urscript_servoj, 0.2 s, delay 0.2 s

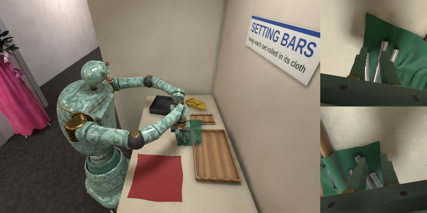R joints 100 16 -83 63 123 -116 -5, 626 -112 50, -1 1 -100, -100 1 1, 24. L joints 105 10 -94 58 -120 106 106, 627 67 50, 0 -1 -100, 100 2 0, 23. Torso joints 226. Base. Camera 577 -815 786, -7 82 -57, 100 5 -5
servoj([1.7457, 0.2865, -1.4473, 1.1072, 2.1548, -2.0164, -0.0788]) # right
rq_move(199) # right
servoj([1.8411, 0.1720, -1.6346, 1.0208, -2.0872, 1.8540, 1.8488]) # left
rq_move(201) # left
set_torso([0.226])
set_base([0.000, 0.000, 0.0000])

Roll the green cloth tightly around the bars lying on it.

servoj([1.7299, 0.2564, -1.4466, 1.0779, 2.1259, -1.9946, -0.0899]) # right
servoj([1.8243, 0.2332, -1.6393, 1.1087, -2.0944, 1.8450, 1.8799]) # left
set_base([0.000, 0.000, 0.0001])
